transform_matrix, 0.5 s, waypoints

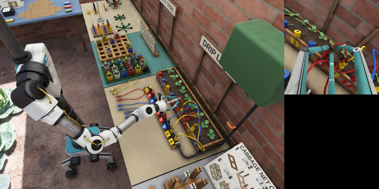R 806 -70 146, 87 40 -30, 42 -91 0, 23, tips 0 -18 200, 15 9 199, -15 9 199. Base. Camera 436 -760 1156, 10 61 -79, 98 -18 -1
matrix: 0.275 0.417 0.866 0.806 0.125 -0.909 0.398 -0.070 0.953 -0.001 -0.302 0.146; gripper: 0.023; thumb: 0.000 -0.018 0.200; index: 0.015 0.009 0.199; middle: -0.015 0.009 0.199
base: 0.000 0.000 0.000

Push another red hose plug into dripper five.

matrix: 0.274 0.417 0.866 0.807 0.124 -0.909 0.398 -0.070 0.954 -0.001 -0.301 0.146; gripper: 0.016; thumb: 0.000 -0.017 0.200; index: 0.009 0.005 0.200; middle: -0.013 0.008 0.200
